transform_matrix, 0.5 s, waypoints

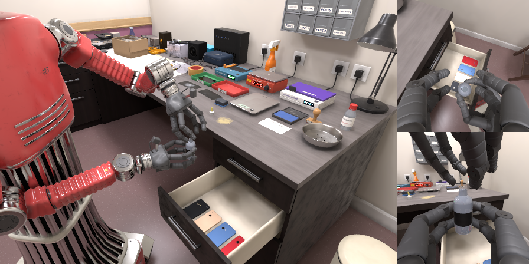R 506 147 350, 86 50 0, 50 -86 0, 25, tips 18 -19 146, 18 21 146, -18 20 145, -18 -20 145. L 520 147 426, 51 -24 -82, -42 -91 0, 50, tips 18 33 147, 18 -33 147, -18 -33 147, -18 33 147. Camera 618 -568 874, -10 85 -52, 99 12 0
right matrix: -0.002 0.502 0.865 0.506 -0.002 -0.865 0.502 0.147 1.000 0.000 0.003 0.350; gripper: 0.025; thumb: 0.018 -0.019 0.146; index: 0.018 0.021 0.146; middle: -0.018 0.020 0.145; ring: -0.018 -0.020 0.145
left matrix: 0.747 -0.422 0.514 0.520 -0.344 -0.907 -0.244 0.147 0.569 0.005 -0.822 0.426; gripper: 0.050; thumb: 0.018 0.033 0.147; index: 0.018 -0.033 0.147; middle: -0.018 -0.033 0.147; ring: -0.018 0.033 0.147

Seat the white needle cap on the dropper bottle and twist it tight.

right gripper: 0.010; thumb: 0.018 0.010 0.131; index: 0.018 -0.021 0.121; middle: -0.018 -0.021 0.122; ring: -0.018 0.020 0.122
left matrix: 0.846 -0.333 0.415 0.525 -0.293 -0.943 -0.159 0.233 0.445 0.013 -0.896 0.454; gripper: 0.052; thumb: 0.018 0.034 0.147; index: 0.018 -0.034 0.147; middle: -0.018 -0.034 0.147; ring: -0.018 0.034 0.147
